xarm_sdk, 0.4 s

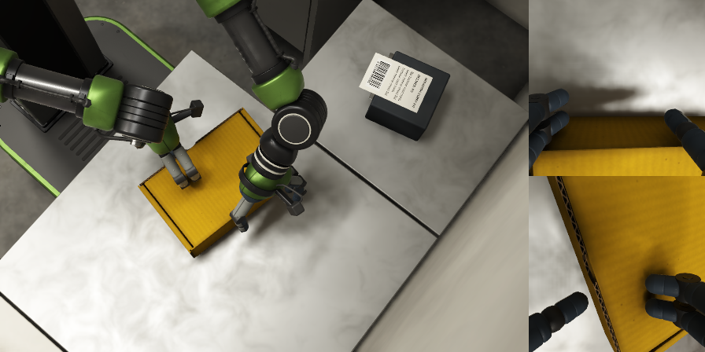R 447 -35 845, 42 -6 -90, 85 -32 42, 47, tips 0 -33 129, 12 31 131, -12 31 131. L 613 7 846, 19 -13 -97, -23 -97 9, 90, tips 0 54 145, 12 -53 146, -12 -53 147. Base. Camera 764 -189 2030, -16 19 -97, 76 65 1
right.set_servo_cartesian([446.9, -34.7, 844.5, 155.2, -4.9, 71.8])
right.set_gripper_position(317)
right.move_thumb(0.0, -32.8, 129.4)
right.move_index(11.5, 31.5, 130.7)
right.move_middle(-11.5, 31.1, 130.7)
left.set_servo_cartesian([612.5, 7.4, 845.8, 175.0, -12.5, -12.5])
left.set_gripper_position(608)
left.move_thumb(0.0, 54.4, 145.3)
left.move_index(11.5, -52.6, 146.4)
left.move_middle(-11.5, -53.2, 146.5)
base.move(0.0, 0.0, 0.0)

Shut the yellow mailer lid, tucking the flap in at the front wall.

right.set_servo_cartesian([445.5, -34.2, 839.4, 155.4, -5.0, 71.7])
right.set_gripper_position(306)
right.move_thumb(0.0, -33.0, 129.2)
right.move_index(11.5, 31.7, 130.6)
right.move_middle(-11.5, 28.0, 130.3)
left.set_servo_cartesian([612.6, 7.4, 845.9, 175.0, -12.5, -12.5])
left.set_gripper_position(610)
left.move_thumb(0.0, 54.5, 144.8)
left.move_index(11.5, -52.9, 146.4)
left.move_middle(-11.5, -52.9, 146.1)
